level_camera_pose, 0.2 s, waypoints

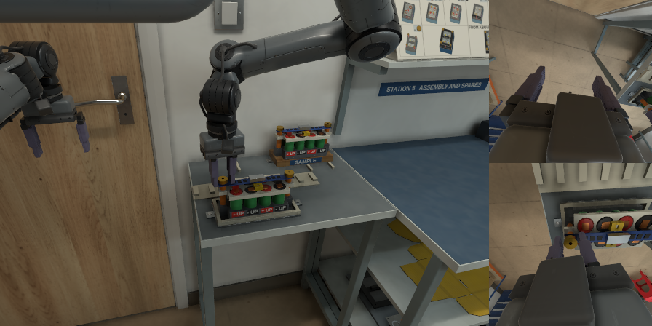R -44 395 614, 0 100 0, 93 0 37, 33. L -437 334 641, 0 100 0, 95 0 30, 94. Base. Camera 507, 1 49 87, 100 -2 0
R489599403500600500593500537033 L391583410500600500595500530094 B500500500

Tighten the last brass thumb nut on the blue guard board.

R489598403500600500571500570033 B500499500
